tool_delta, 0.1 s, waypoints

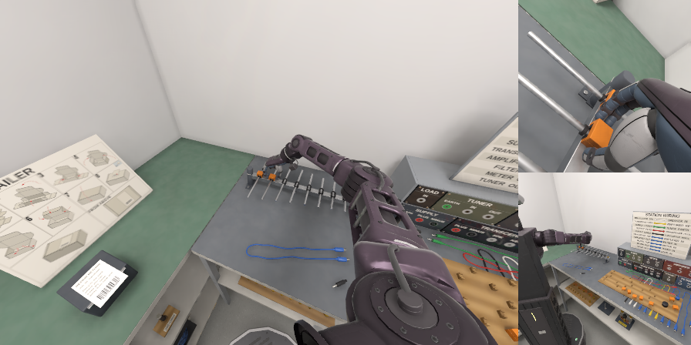R 56 516 545, 0 100 0, -93 0 36, 32, tips 13 17 105, 20 61 105, 5 62 106, -9 35 48, -18 35 44. Base. Head -28 42. Camera 1453, 0 67 74, 100 0 0

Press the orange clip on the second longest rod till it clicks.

R500500494500500499501t500500500i500500500m500499499r500500504l500499503 B500500500 E501500
